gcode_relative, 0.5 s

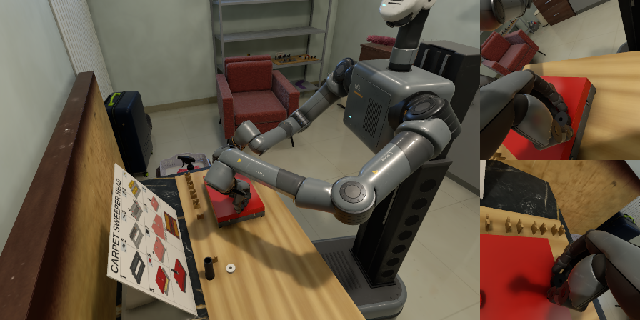R 595 -156 78, 0 0 -100, 85 -53 0, 21, tips 16 26 124, 25 63 125, 6 64 125, -14 43 56. L 553 65 79, 1 1 -100, 53 85 1, 21, tips 17 -28 124, 25 -66 124, 6 -65 125, -14 -43 56. Base. Camera 632 766 748, -10 -82 -56, -99 13 -3

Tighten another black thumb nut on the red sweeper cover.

T1 G91 G1 X-1.6 Y-0.7 Z-0.6 A0.1 B0.1 C56.8 S27.3
T1 M100 (thumb) 1.1 -1.4 0.1
T1 M100 (index) 0.3 5.6 -0.1
T1 M100 (middle) 0.0 3.9 0.8
T1 M100 (ring) -0.2 -3.1 6.0
T2 G91 G1 X-0.8 Y-0.6 Z-0.5 A0.2 B-0.3 C56.4 S25.6
T2 M100 (thumb) -0.1 2.3 -1.0
T2 M100 (index) 0.1 -2.3 0.1
T2 M100 (middle) 0.0 -1.5 -0.2
T2 M100 (ring) -0.2 0.6 5.0
